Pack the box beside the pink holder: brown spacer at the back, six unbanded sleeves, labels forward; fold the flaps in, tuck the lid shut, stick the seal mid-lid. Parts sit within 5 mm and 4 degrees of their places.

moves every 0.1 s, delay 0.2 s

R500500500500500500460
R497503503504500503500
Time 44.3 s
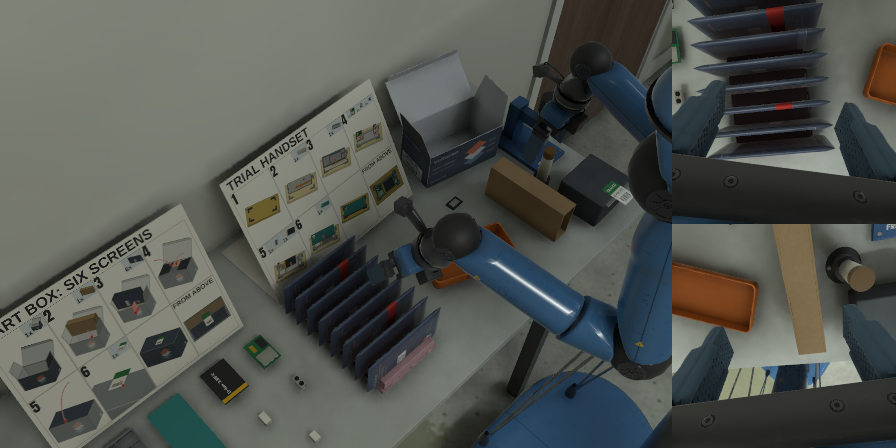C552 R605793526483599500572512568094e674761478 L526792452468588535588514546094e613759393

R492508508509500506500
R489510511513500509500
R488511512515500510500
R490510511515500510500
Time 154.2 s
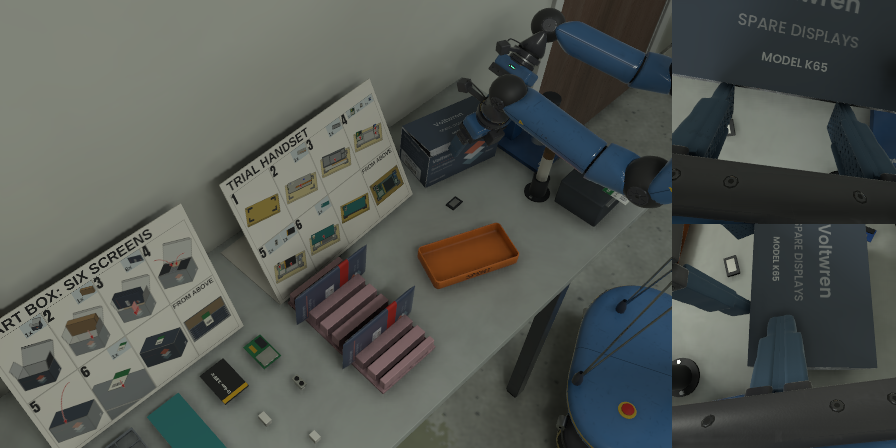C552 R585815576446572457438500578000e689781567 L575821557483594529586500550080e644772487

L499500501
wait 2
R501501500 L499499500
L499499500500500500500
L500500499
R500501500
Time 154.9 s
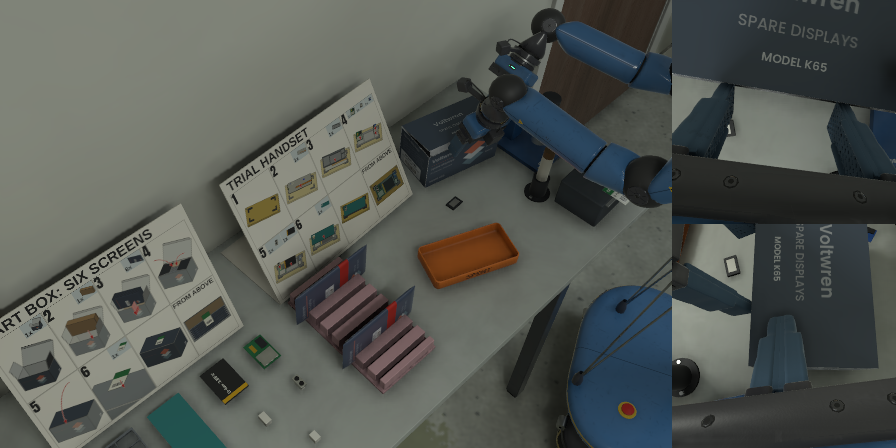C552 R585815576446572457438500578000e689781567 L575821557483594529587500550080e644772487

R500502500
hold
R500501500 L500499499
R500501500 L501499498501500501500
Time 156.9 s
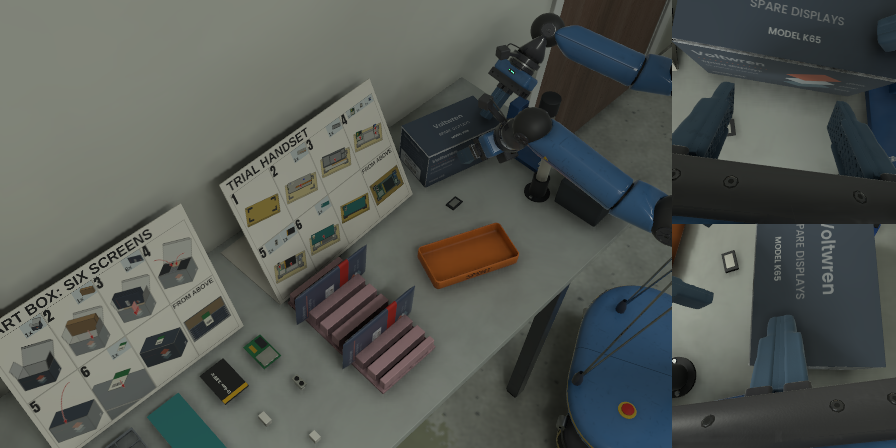C552 R586818575446572457438500578000e689781567 L578819550472582550587500550080e657783472

R500485500
R500486500
hold
hold
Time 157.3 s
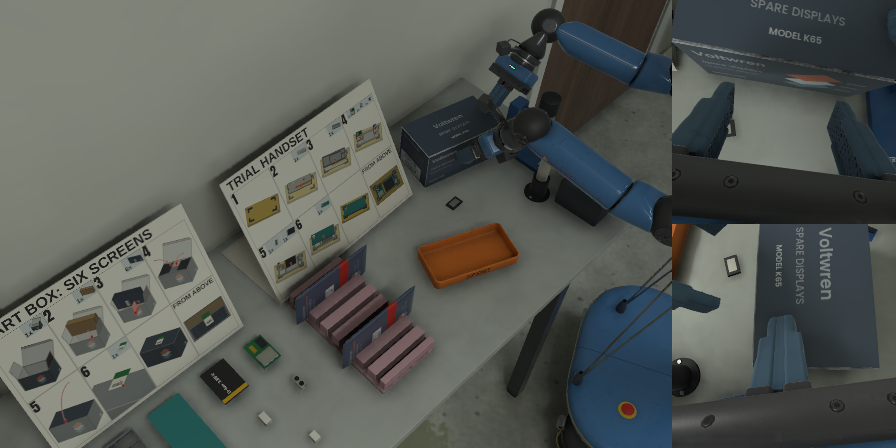C552 R585814575446572457438500578000e689781567 L578819550472582550587500550080e657783472

hold
R512487512500503500500 L516487490497506506500
R526476524500506500500 L532474480494513512500
R536481530500508500500 L539469476493515514500
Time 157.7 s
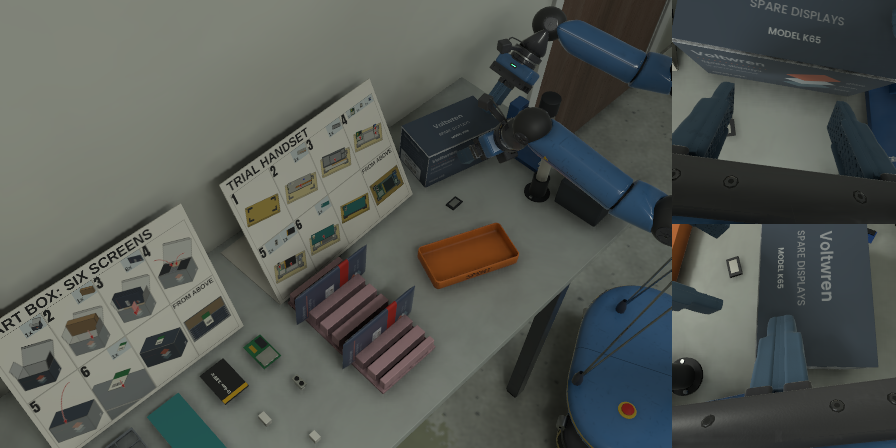C552 R587812577445572458439500579000e690782567 L580817549471582549588503546080e659784471

R539493532500509500500 L539469477493515514500
R538505533500509500500 L538472477493515514500
R534512531500508500500 L536476477492515514497
R520510519500505500500 L536488477491515514500
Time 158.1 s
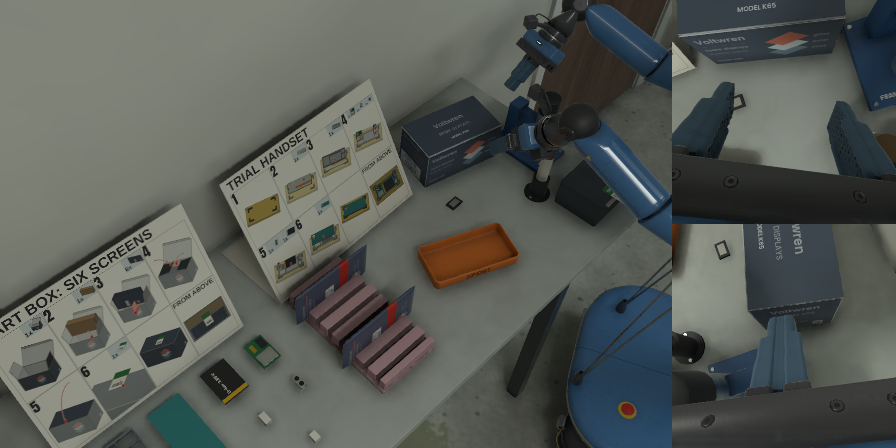C552 R604807591440572466450500587000e701786567 L597804538464580549593527524080e673789461

L536500477491515513500
R500500500 L537508477491515513497
L538512476491514514500
L537513476491514514497
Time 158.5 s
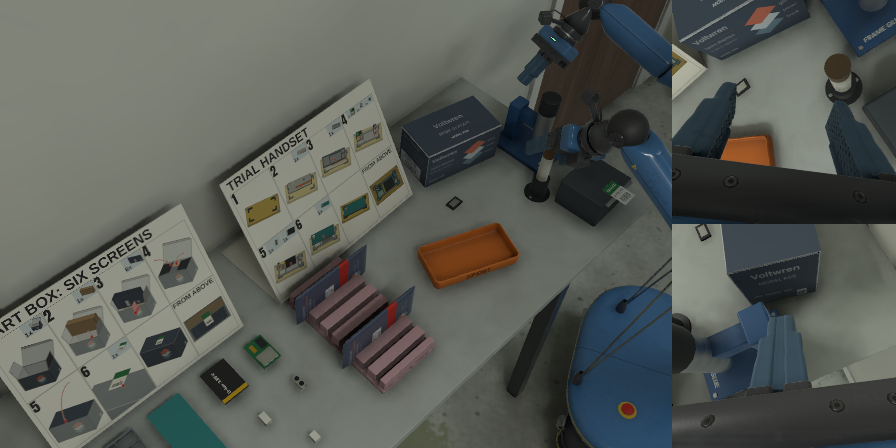C552 R608810596438572468454500589000e705787566 L613802528459578547588548498074e687791448

L537513477490514513500
L537513477490514513497
L537513477490514513500
L537513477490513512497
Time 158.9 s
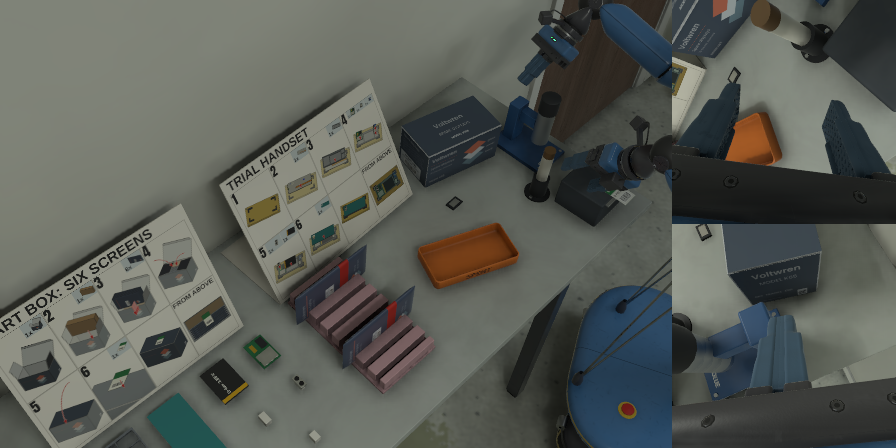C552 R609810596438572468454500589000e705787566 L630808518452575545573563473068e700787428

L534512479490512511500
L521508487494508507497
hold
L500500500499500500497
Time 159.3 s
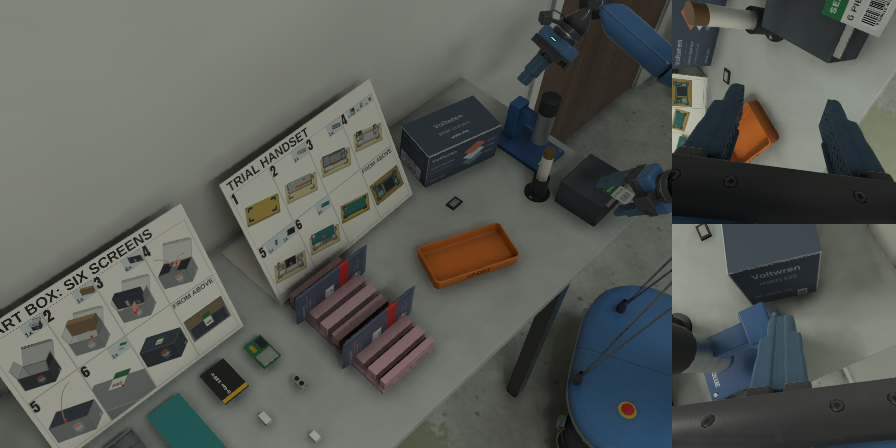C552 R609810596438572468454500589000e705787566 L643812509448573544556568453062e700780409

hold
L500500501500500500497
hold
L500500499500500500497
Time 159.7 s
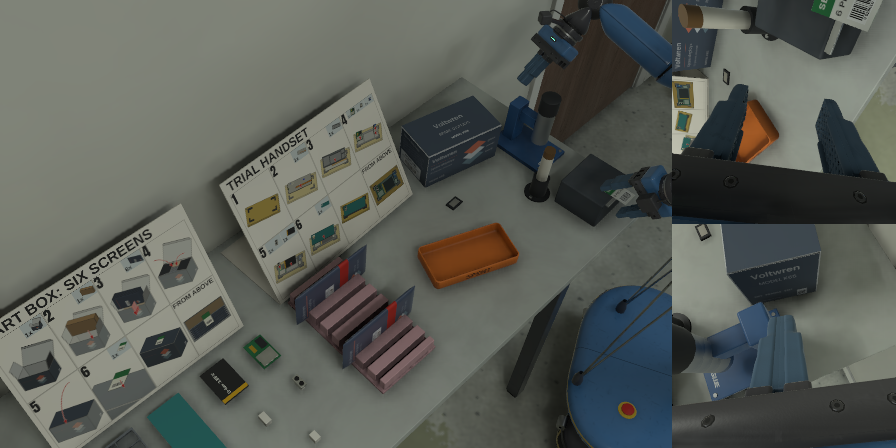C552 R609810596438572468454500589000e705787566 L643812509448573544556568453056e700780409

hold
L500500500500500500497
hold
L500500500500500500497
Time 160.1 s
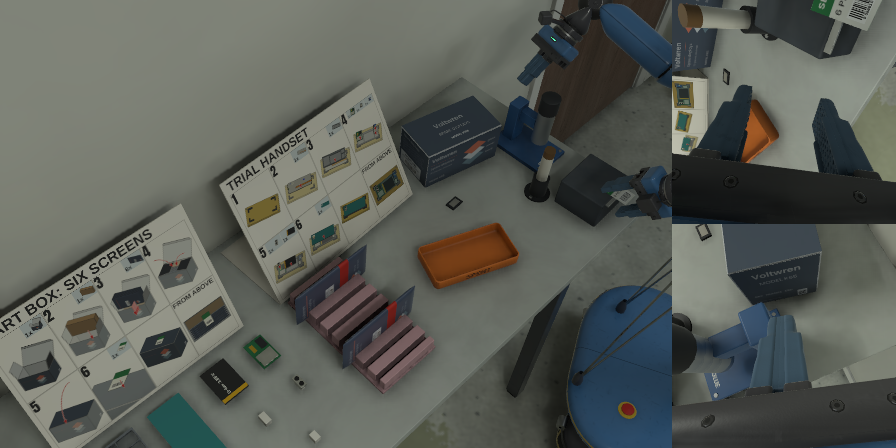C552 R609810596438572468454500589000e705787566 L643813509448573544556568453050e700780409

B499499499
L500499500500500500497 B492495493
B481488484
L503499501500500500497 B473481478
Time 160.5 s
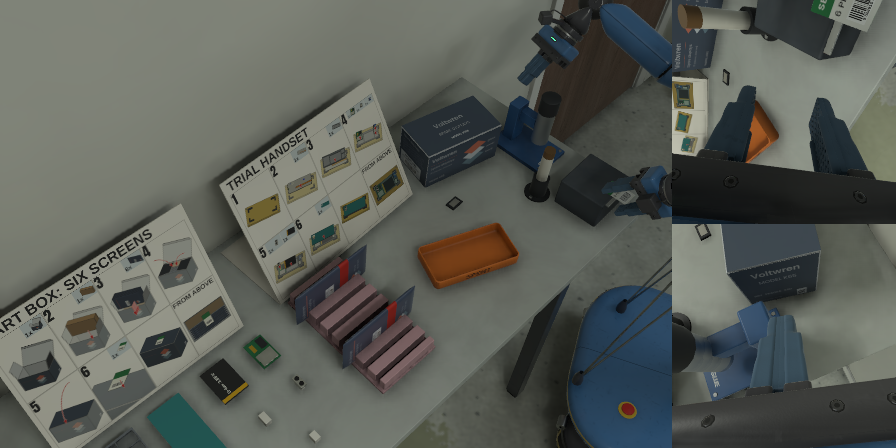C552 R610810597438572469455500589000e707787567 L644813510448573544556568452044e701780409

B470479476
L505498502500500501497 B473482478
B482488484
L496501497500500499497
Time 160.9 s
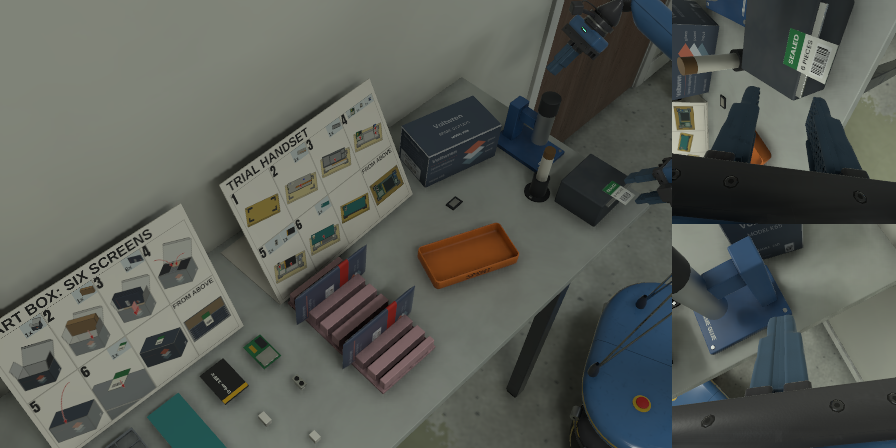C552 R634810608436572473461500592000e727787571 L661812519451573548552568448038e710780414

hold
L493502499500500499497
hold
L504499501500500501497
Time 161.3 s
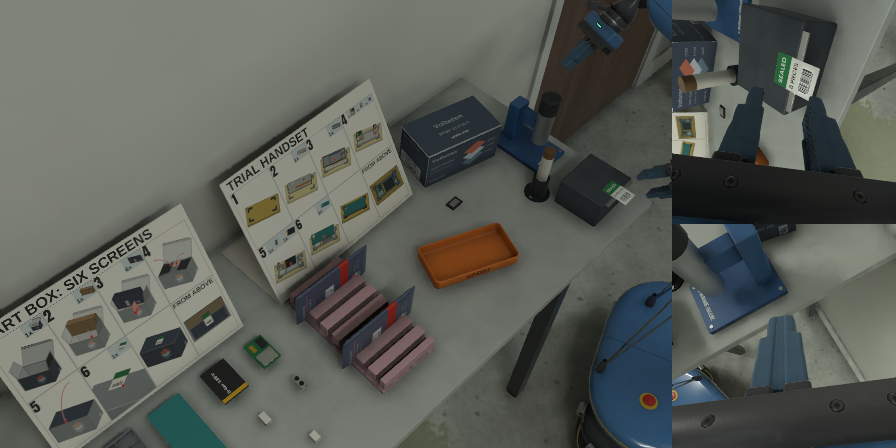C552 R635810609436572474462500592000e729787571 L661813519452574548552568448032e710780415

hold
L502499500500500500497
hold
L497500499500500499497
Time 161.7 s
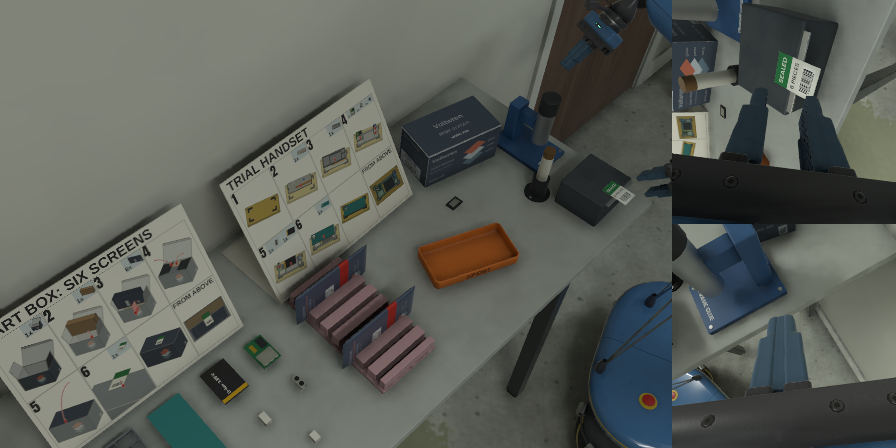C552 R637810609435572474462500592000e729787571 L663812520452573548551568448026e711780414

L499500500500500500500
L500506501500500500497
L500524501
L499534501
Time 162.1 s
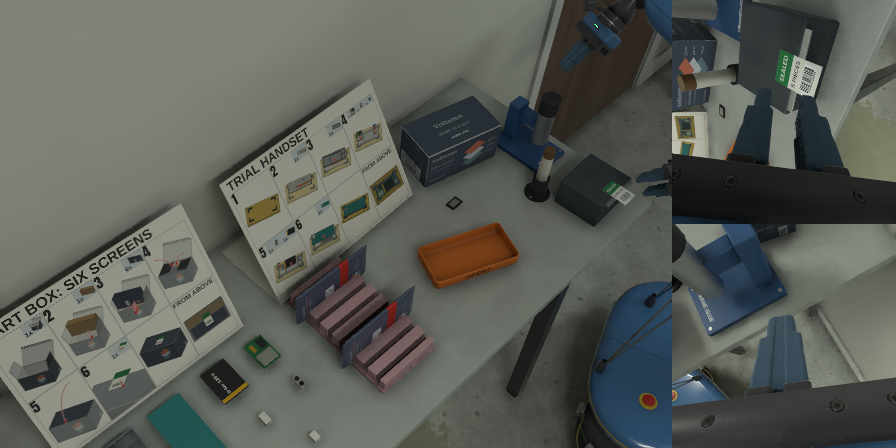C552 R635810609436572474462500592000e729787571 L662814520452573548552568448020e711780415

L499523500
hold
hold
hold
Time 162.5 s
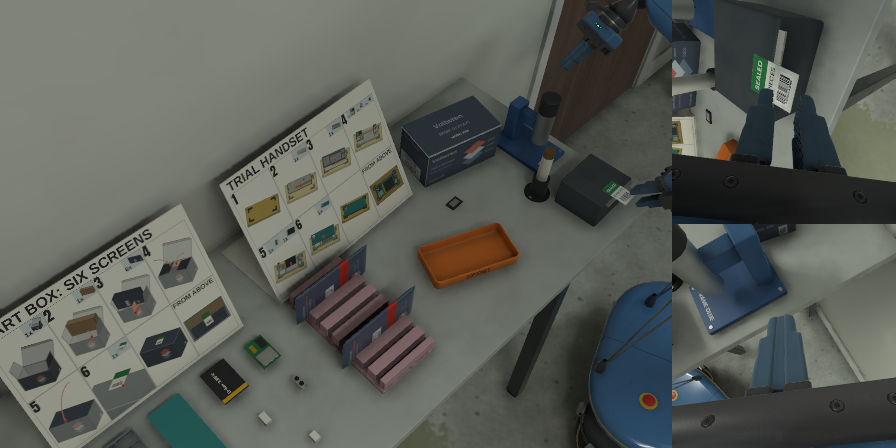C552 R636810609436572474462500592000e729787571 L662823520452573548552568448020e711780415

hold
hold
L501499500
L502499500
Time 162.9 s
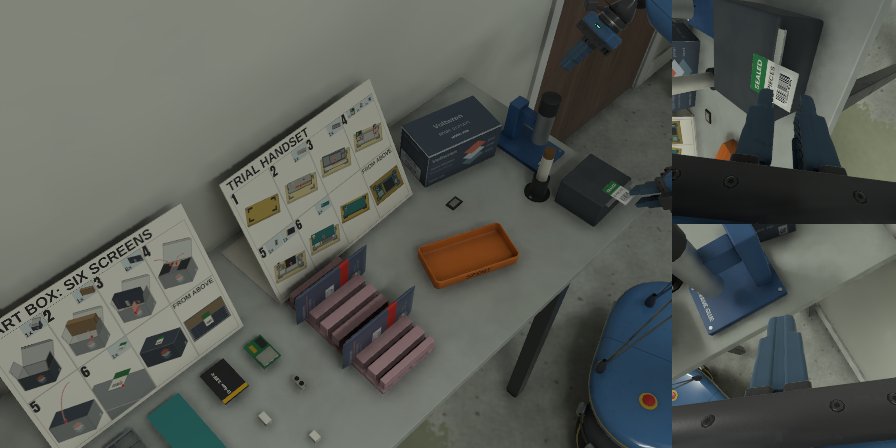C552 R636810609436572474462500592000e729787571 L662823520452573548552568448020e711780415

hold
hold
L497506505
L493512509
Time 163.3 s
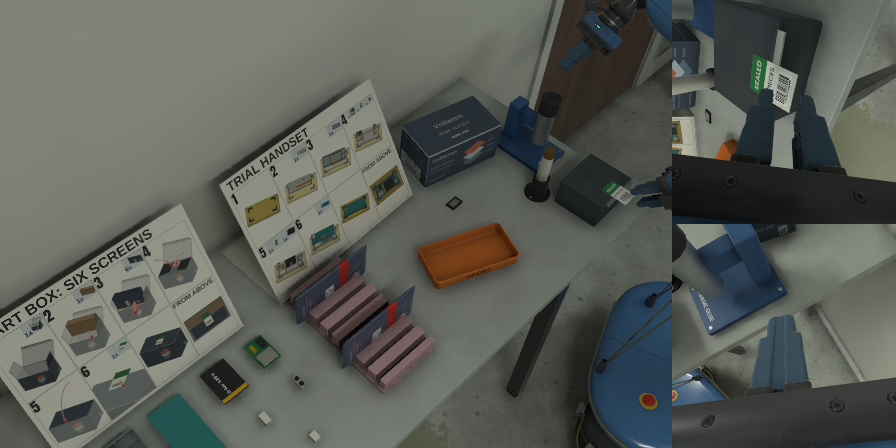C552 R636810609436572474462500592000e729787571 L662823520452573548552568448020e711780414

L491514510
L492512509
L495504506
L497495503
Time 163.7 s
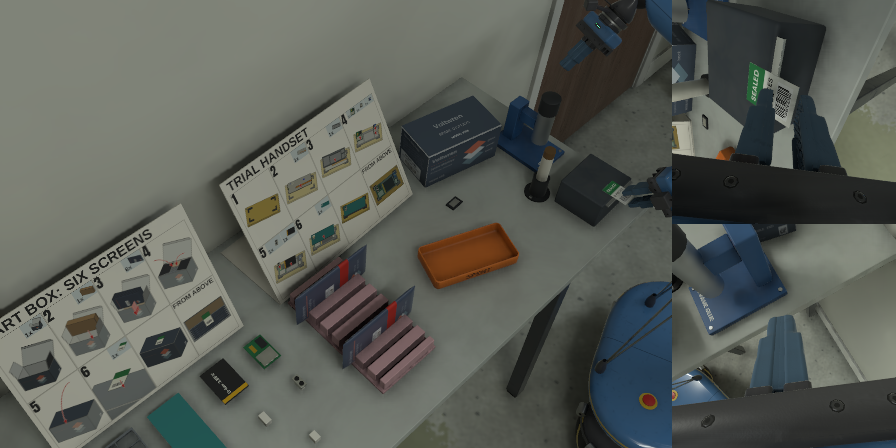C552 R636810609436572474462500592000e729787571 L659828524452574548552568448020e711782420

L498492501
L497493502
L498496501
hold
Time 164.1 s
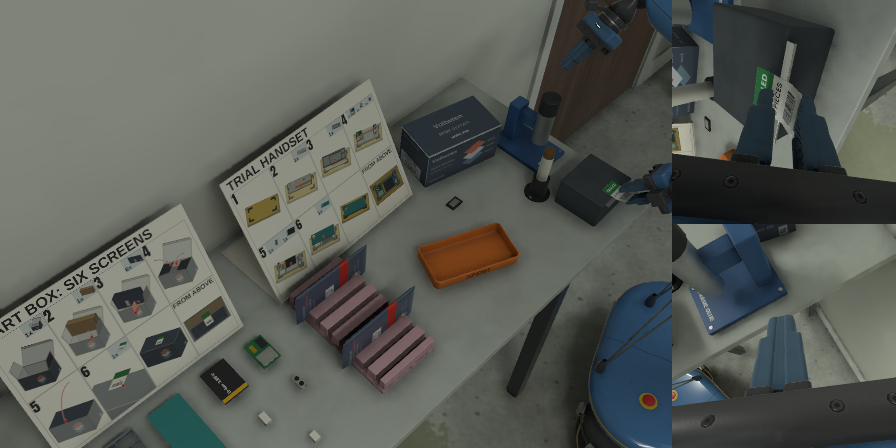C552 R636810609436572474462500592000e729787571 L658826525452573548552568448020e712783421

hold
L500500500500499501497
hold
L501499500500500500500
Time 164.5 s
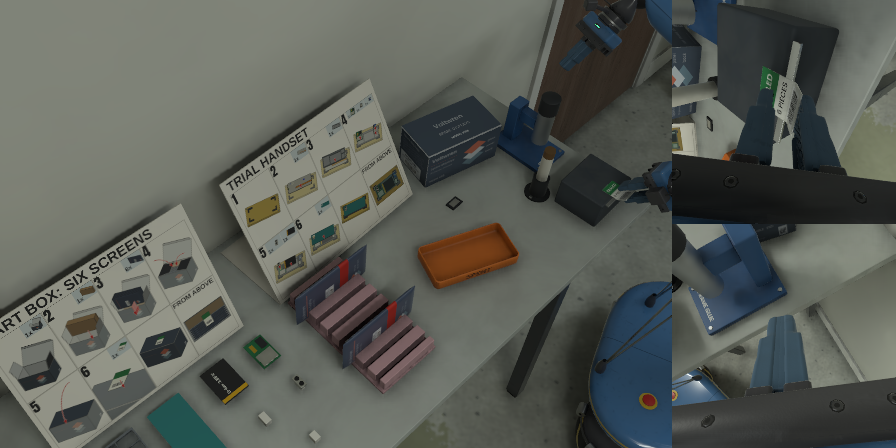C552 R636810609436572474462500592000e729787571 L657826525451573548552568448020e711783421

L500499500500500500497
L500500500
L500500500500500500497
hold
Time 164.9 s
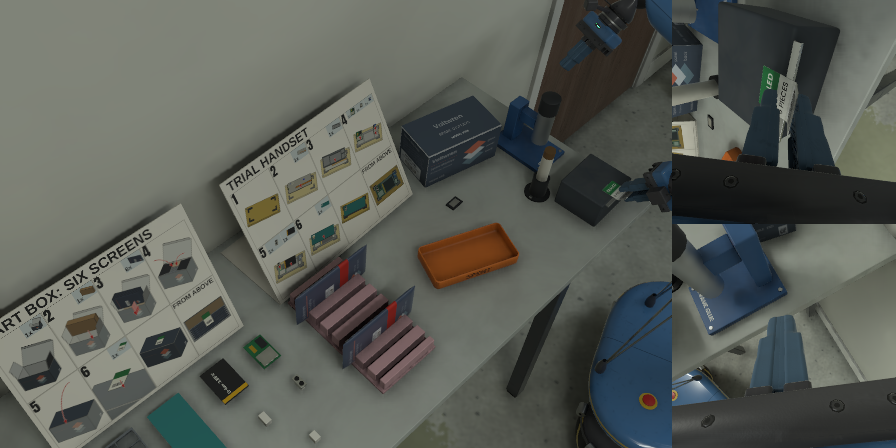C552 R636810609436572474462500592000e729787571 L657826525451573548552568448014e711783421

L500500500501500500497
hold
L500500500500500500497
hold
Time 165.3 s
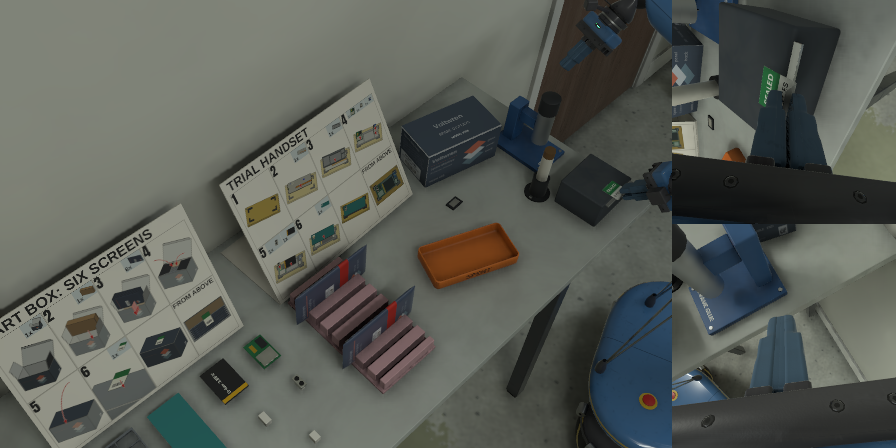C552 R636810609436572474462500592000e729787571 L657826525451573548552569449006e711783421

hold
L499498500
L500485500
L499472500
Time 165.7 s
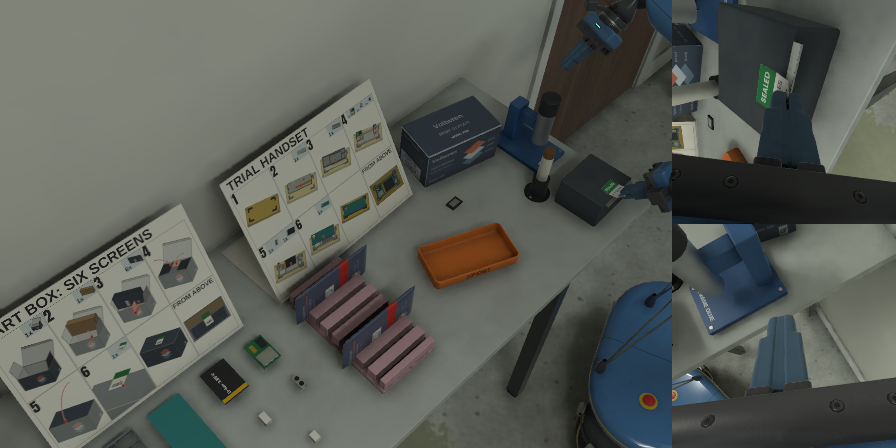C552 R636810609436572474462500592000e729787571 L657825525451573548552568449000e711783421

L491463505500501500500
L481460510500502500500
L470464516500503500500
L463470520499503500500
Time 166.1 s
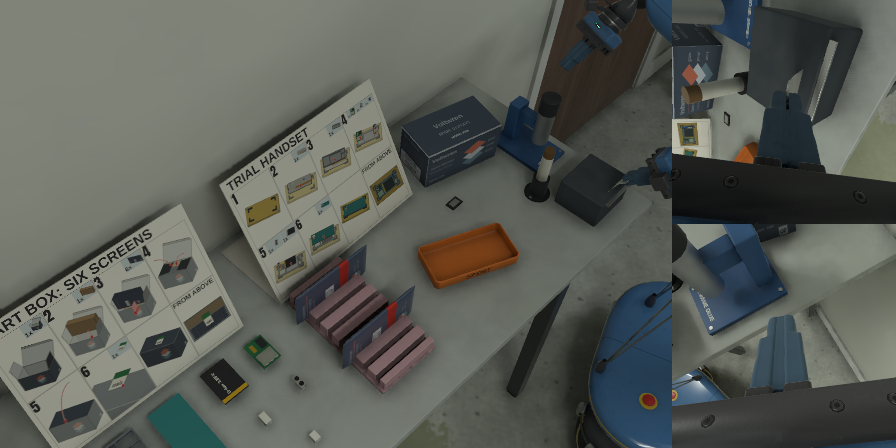C552 R636810609436572474462500592000e729787571 L653811527452573549551569448000e712785427

L461473521499503500500
L460474520500503500500
L459481520500503500500
L457488522500503500500
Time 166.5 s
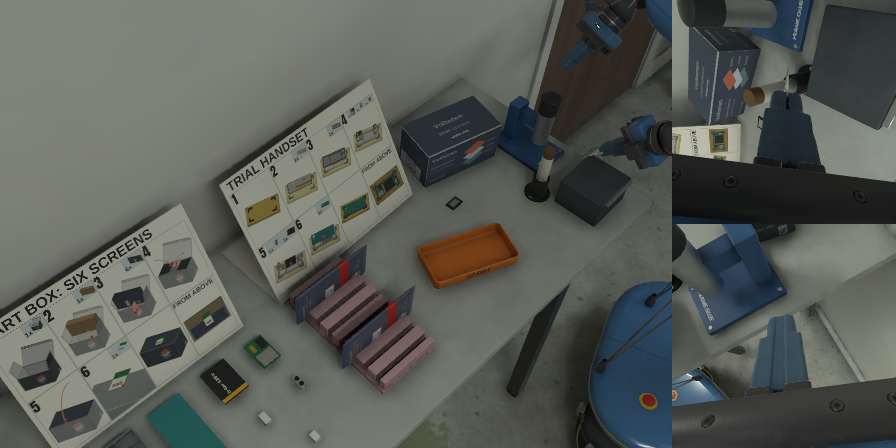C552 R636810609436572474462500592000e729787571 L637798536455573551549568445000e706790448

L455495523500504500500
L454501523500504500500
L455505523500503500500
L455507523500503500500
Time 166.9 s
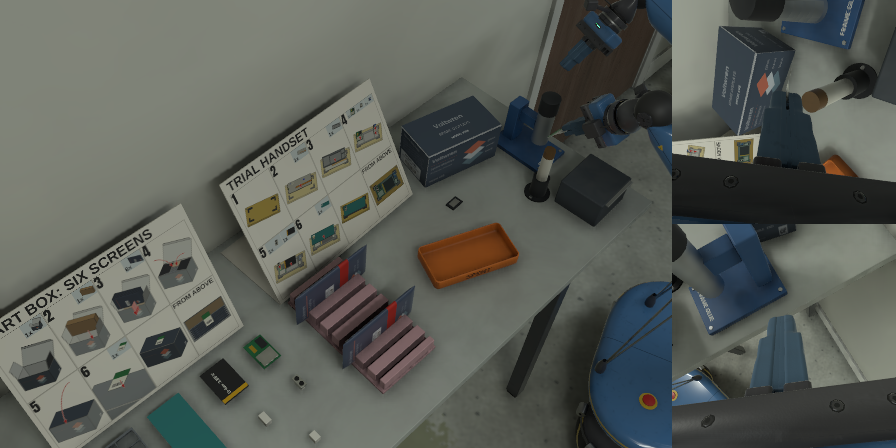C552 R636810609436572474462500592000e729787571 L617796546458574553545568442000e691790465

L456508523500504500500
L456509523501504501500
L455509523501503501500
L455509523500503500500
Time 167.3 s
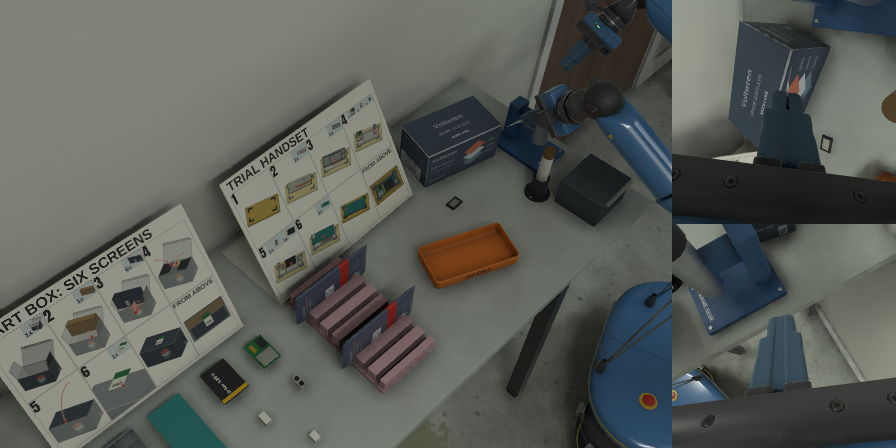C552 R636810609436572474462500592000e729787571 L597799557461574556542568440000e677786476

L455509523500503500500
L456509523500504501500
L456510523500504501500
L460509522501503500500
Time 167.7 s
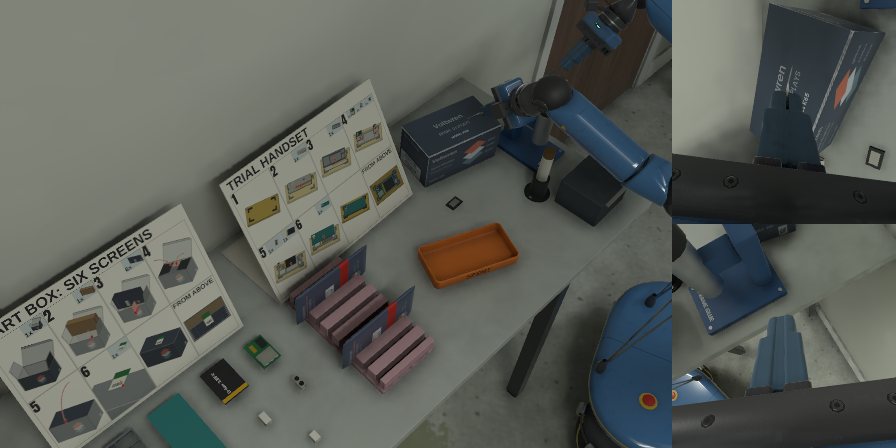C552 R636810609436572474462500592000e729787571 L577803567464574558539568437000e661777486

L476506513
L493502504500500501500
L501501500
hold
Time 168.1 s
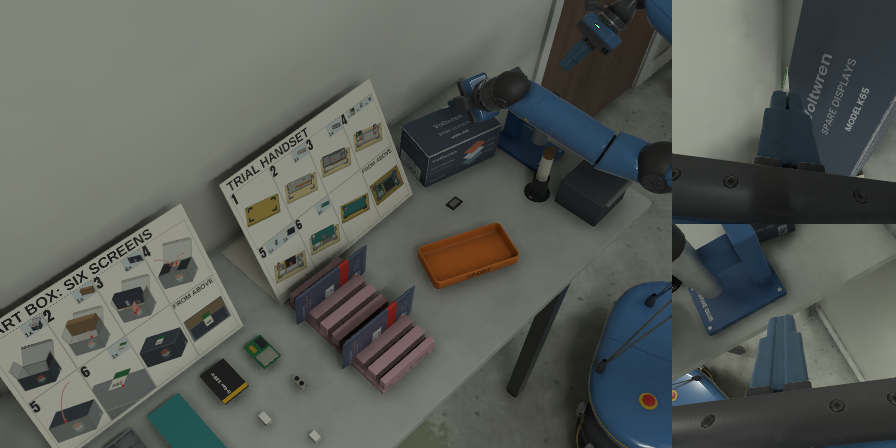C552 R635810609436572474462500592000e729787571 L566806573466573559537568437000e651768492

L502501500
L502509499
L502516498
L503516495
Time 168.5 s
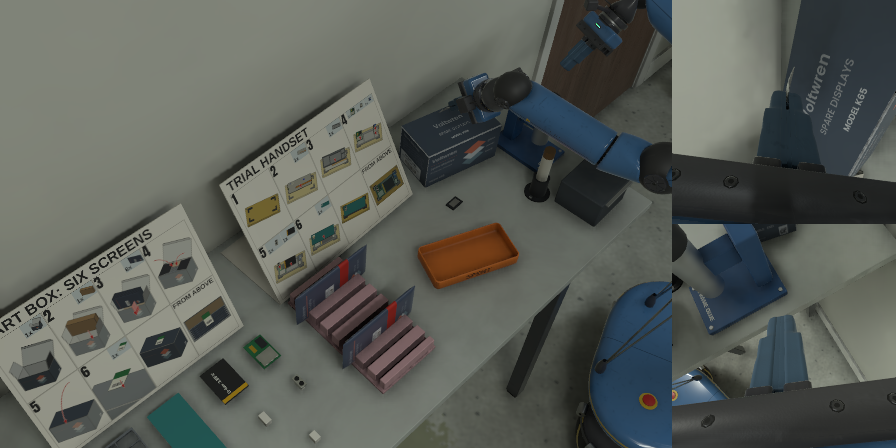C552 R636810609436572474462500592000e729787571 L566807573466573559536568437000e651769492

L505512492
L506509491
L505508492
L503506495
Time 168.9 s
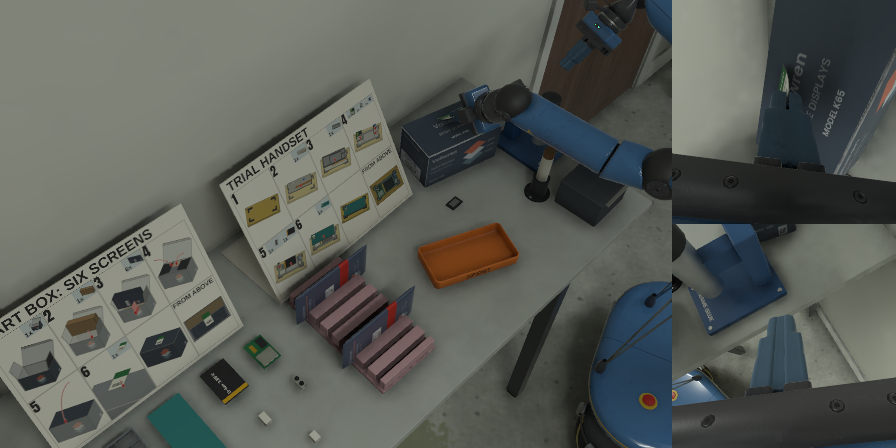C552 R636810609436572474462500592000e729787571 L568813570466573559536568437000e654771489

hold
hold
hold
hold
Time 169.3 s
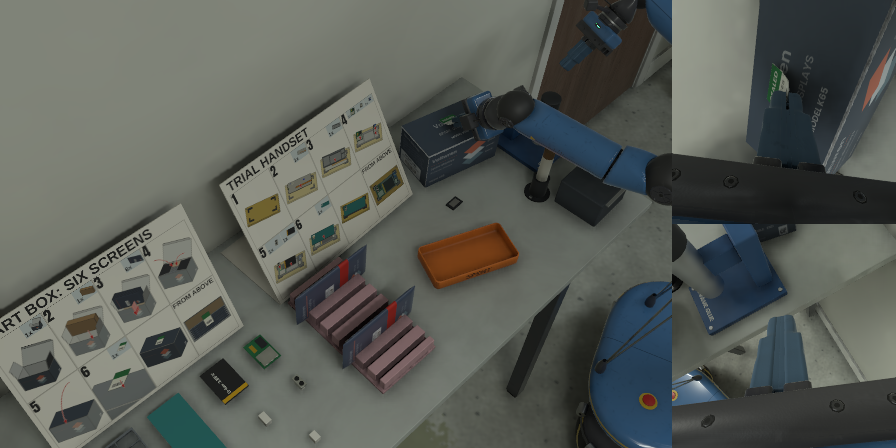C552 R636810609436572474462500592000e729787571 L569815569466573559536568437000e654772488

L500499500500502500500
L499501499499502499500
L499506498494501496500
L500510498490501494500
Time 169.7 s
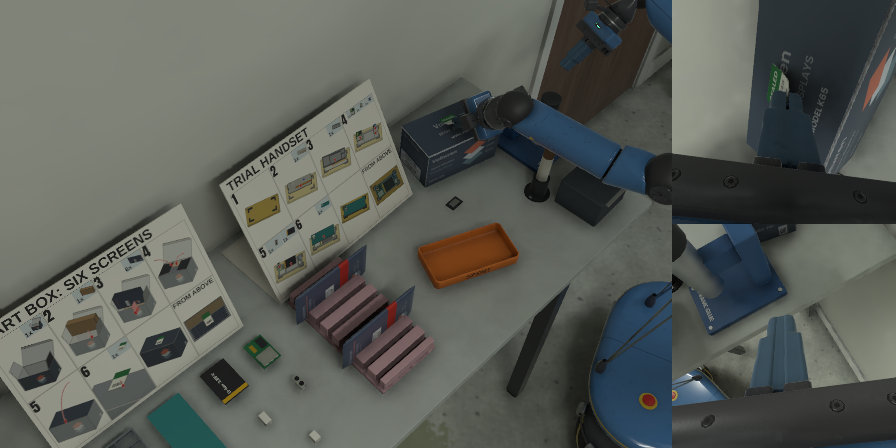C552 R636810609436572474462500592000e729787571 L569815569467574559536568436000e654772489

L501507499492500496500
hold
hold
hold
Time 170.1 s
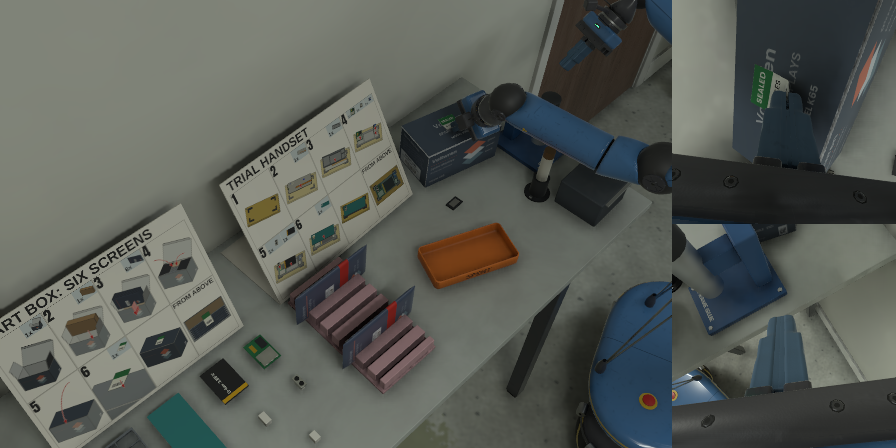C552 R636810609436572474462500592000e729787571 L568818568472581551539559429000e651768492

hold
L500501500495500497500
L500502501491500495500
L500501501493500496500
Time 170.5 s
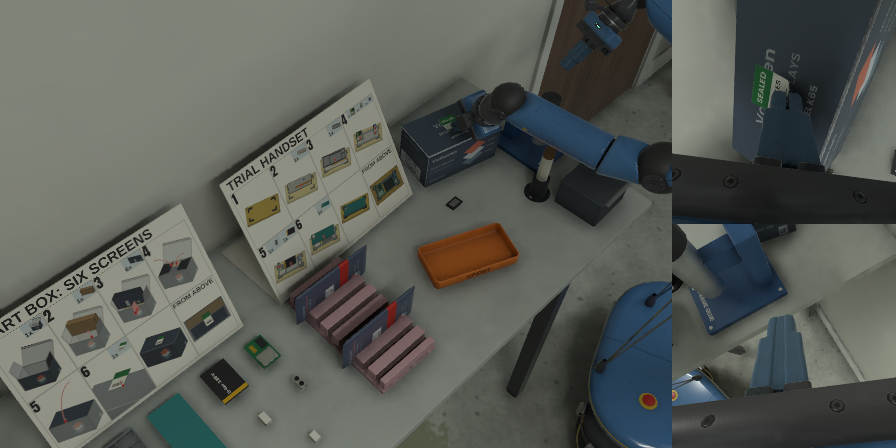C552 R636810609436572474462500592000e729787571 L569818568473583549540556427000e649767493

hold
hold
hold
hold
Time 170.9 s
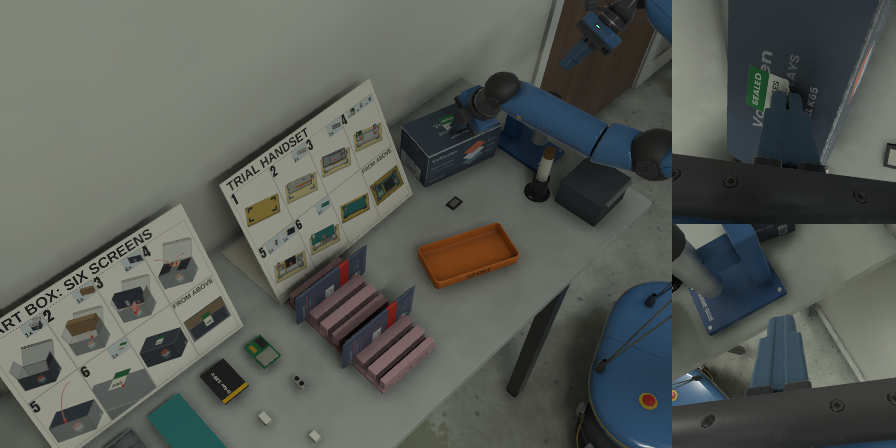C552 R636810609436572474462500592000e729787571 L569818569476587544542550424000e647764495

L500500499
L499500499
hold
hold
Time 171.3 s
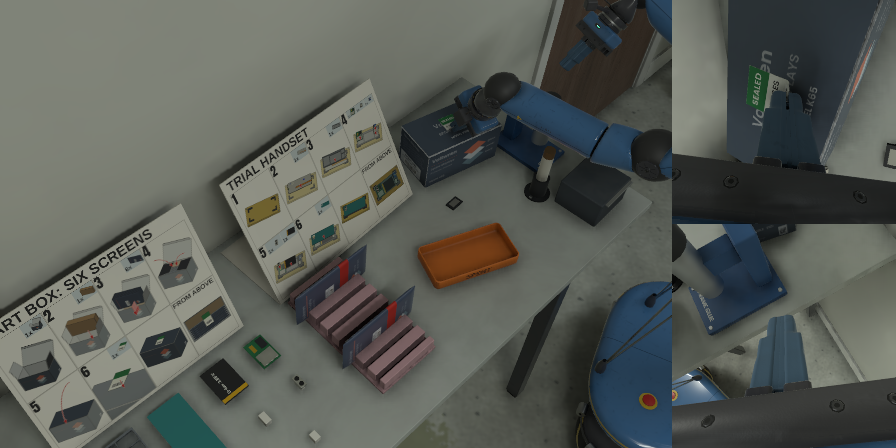C552 R636810609436572474462500592000e729787571 L568818568476587544542550424000e647764495

L500500499500500500512
hold
hold
hold
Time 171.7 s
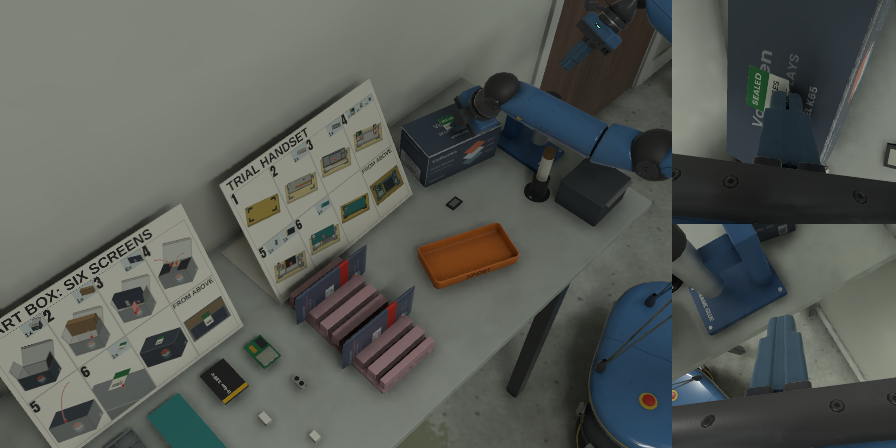C552 R636810609436572474462500592000e729787571 L568818568476587544542550424005e647764495

hold
hold
hold
hold
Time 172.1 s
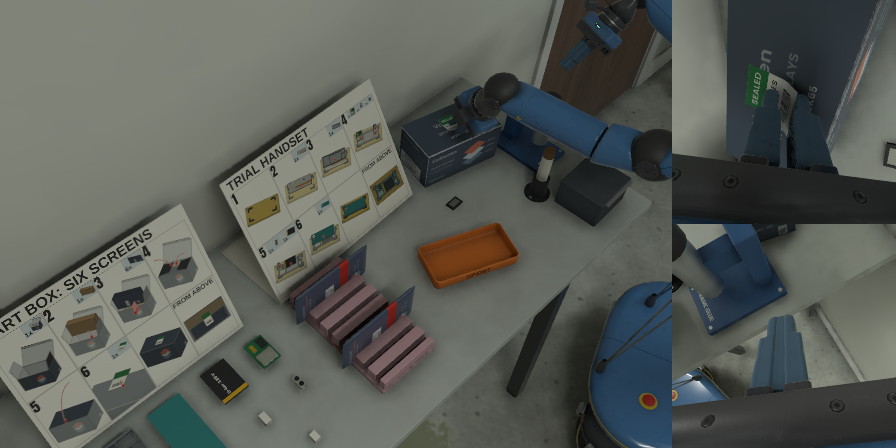C552 R636810609436572474462500592000e729787571 L568818568476587544542550424012e647764495

L500500499500500500497
hold
hold
L500500500
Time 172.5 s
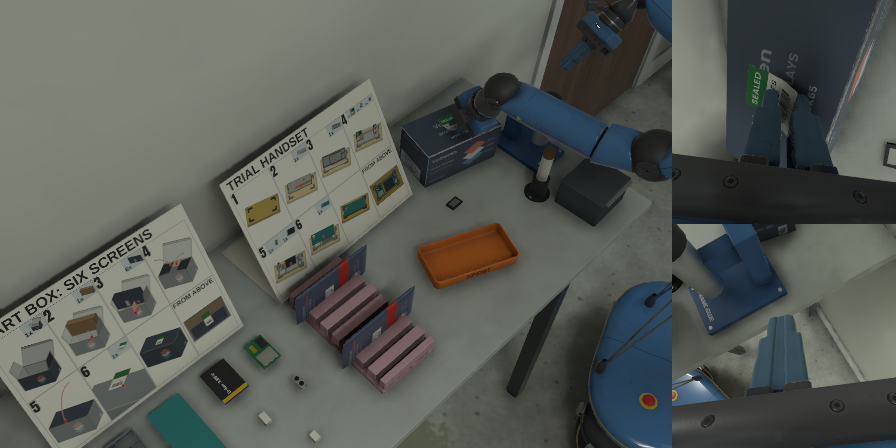C552 R636810609436572474462500592000e729787571 L568818568476587544542550424012e647764495

hold
L500499500500500500497
L500499500
L500499500500500500497
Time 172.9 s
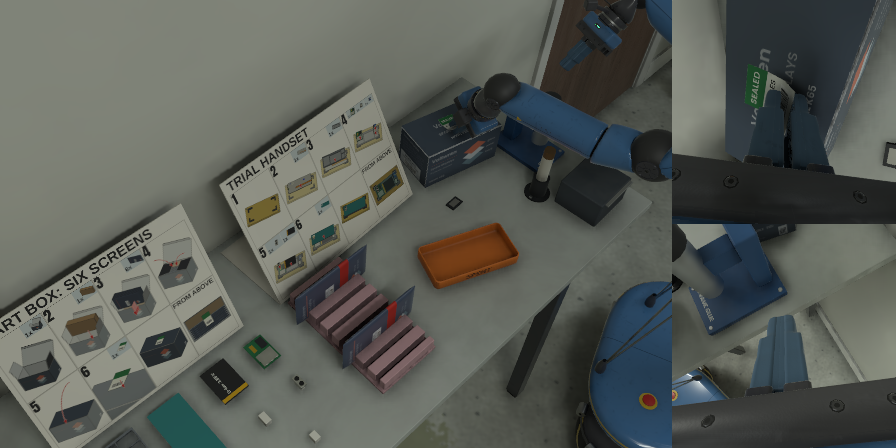C552 R636810609436572474462500592000e729787571 L568818568476587544542550424002e647764495

hold
hold
L501500500
L502500500500499500500
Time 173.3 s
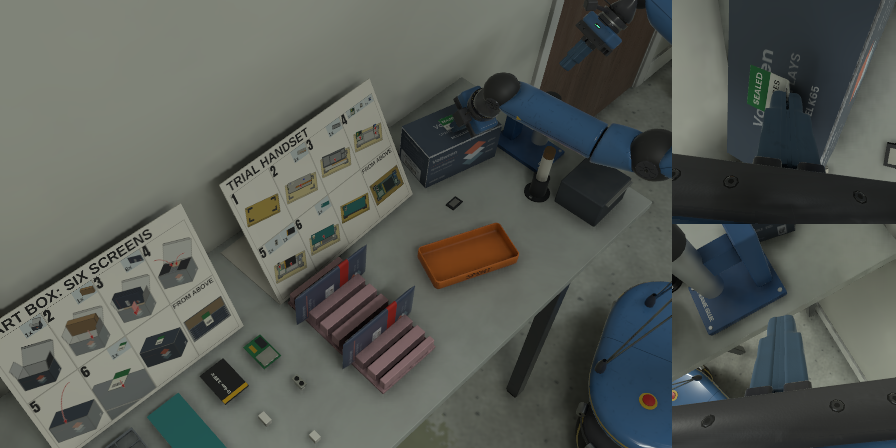C552 R636810609436572474462500592000e729787571 L568818568476587544542550424000e647763495

L503500501
hold
L500499500
L499499499
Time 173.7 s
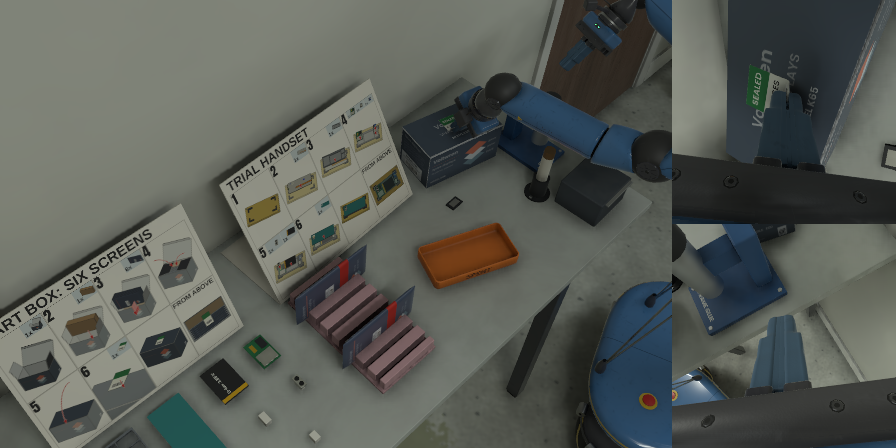C552 R636810609436572474462500592000e729787571 L569818568475587544543550425000e648764495

L498499499
hold
hold
hold
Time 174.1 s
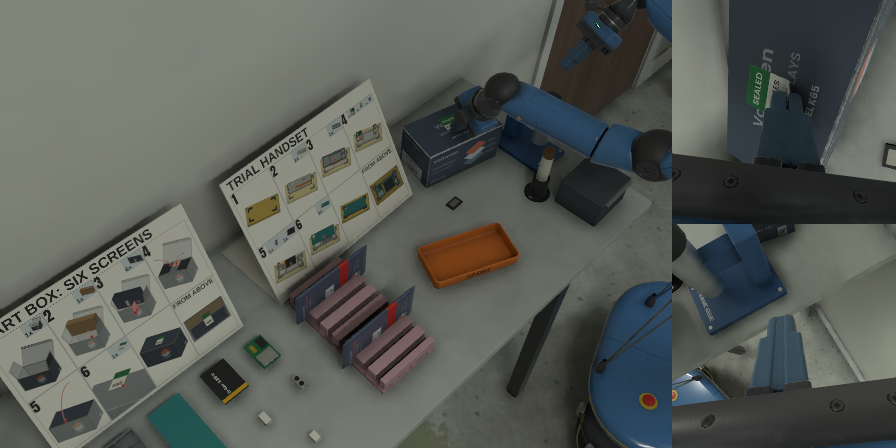C552 R636810609436572474462500592000e729787571 L568818568476587544542550425000e647764495

hold
L501501500
hold
L502501501
